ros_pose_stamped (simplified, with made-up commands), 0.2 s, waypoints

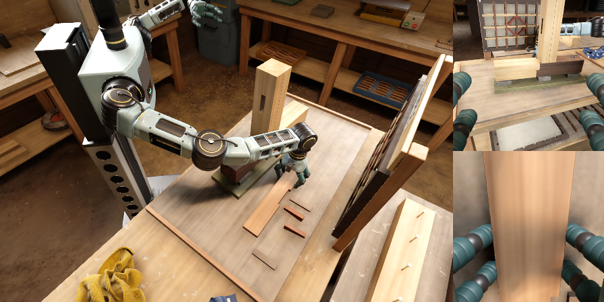R 606 -306 28, 0 0 -100, 70 -71 0, 51, tips 19 -33 130, 19 35 131, -19 34 131, -19 -33 131. L 379 387 349, 40 -91 -13, -91 -41 3, 95, tips 19 56 131, 19 -55 131, -19 -55 131, -19 55 131. Base. Camera 296 -828 807, 9 66 -75, 99 -13 0
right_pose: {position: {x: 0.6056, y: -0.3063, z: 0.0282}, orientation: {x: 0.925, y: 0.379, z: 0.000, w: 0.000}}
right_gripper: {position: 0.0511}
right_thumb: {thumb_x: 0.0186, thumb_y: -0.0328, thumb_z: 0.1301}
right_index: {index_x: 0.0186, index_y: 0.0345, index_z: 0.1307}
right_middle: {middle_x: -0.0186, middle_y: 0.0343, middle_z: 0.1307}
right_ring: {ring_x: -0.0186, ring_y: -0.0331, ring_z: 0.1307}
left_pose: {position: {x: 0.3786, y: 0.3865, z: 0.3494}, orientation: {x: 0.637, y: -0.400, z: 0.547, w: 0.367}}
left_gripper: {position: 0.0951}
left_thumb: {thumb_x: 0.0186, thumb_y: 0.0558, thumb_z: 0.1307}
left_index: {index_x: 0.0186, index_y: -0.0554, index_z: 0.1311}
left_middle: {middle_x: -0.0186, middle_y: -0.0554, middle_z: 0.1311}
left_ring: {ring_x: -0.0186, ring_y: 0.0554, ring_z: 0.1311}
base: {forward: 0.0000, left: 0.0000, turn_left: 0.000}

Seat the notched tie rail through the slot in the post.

right_pose: {position: {x: 0.6047, y: -0.3064, z: 0.0467}, orientation: {x: 0.925, y: 0.379, z: 0.000, w: 0.000}}
right_gripper: {position: 0.0365}
right_thumb: {thumb_x: 0.0184, thumb_y: -0.0049, thumb_z: 0.1220}
right_index: {index_x: 0.0186, index_y: -0.0083, index_z: 0.1140}
right_middle: {middle_x: -0.0186, middle_y: -0.0074, middle_z: 0.1140}
right_ring: {ring_x: -0.0186, ring_y: 0.0078, ring_z: 0.1140}
left_pose: {position: {x: 0.3784, y: 0.3867, z: 0.3494}, orientation: {x: 0.637, y: -0.400, z: 0.547, w: 0.367}}
left_gripper: {position: 0.0956}
left_thumb: {thumb_x: 0.0186, thumb_y: 0.0560, thumb_z: 0.1306}
left_index: {index_x: 0.0186, index_y: -0.0558, index_z: 0.1310}
left_middle: {middle_x: -0.0186, middle_y: -0.0560, middle_z: 0.1310}
left_ring: {ring_x: -0.0186, ring_y: 0.0557, ring_z: 0.1310}
